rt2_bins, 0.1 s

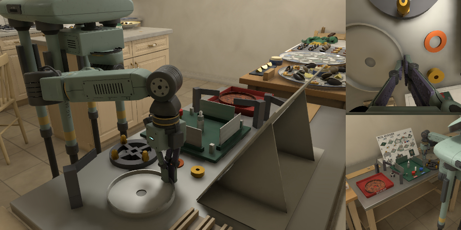R 720 -209 22, 0 0 -100, 20 98 0, 3. Base. Camera 1114 -643 445, -60 70 -40, 76 64 -2

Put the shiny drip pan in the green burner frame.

0 128 128 137 128 128 128 255 128 128 128
